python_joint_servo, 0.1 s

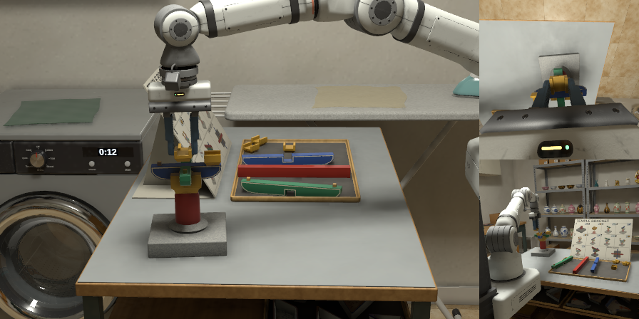R joints -20 61 37 0 82 104, 754 251 212, -1 0 -100, 99 11 -1, 32. Torso joints 557. Base. Camera 534 1645 648, 8 -95 -31, -100 -8 -2
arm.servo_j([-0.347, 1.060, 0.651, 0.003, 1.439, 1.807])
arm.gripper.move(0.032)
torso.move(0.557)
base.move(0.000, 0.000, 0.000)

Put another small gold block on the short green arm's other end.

arm.servo_j([-0.346, 1.058, 0.662, 0.003, 1.428, 1.806])
arm.gripper.move(0.026)
